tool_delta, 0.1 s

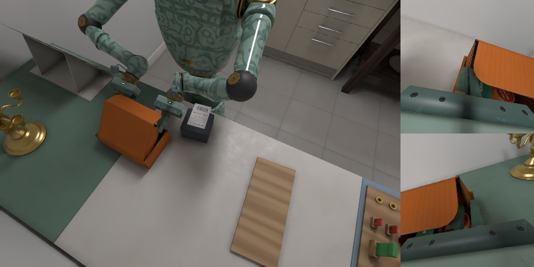R -346 679 479, -45 30 -84, -88 3 48, 14. L -151 680 386, -40 31 -86, -91 -5 41, 2. Base. Camera 803, 1 88 47, 100 -1 0

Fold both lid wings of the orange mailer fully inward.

R500500500501499501500 L498499501501499501498
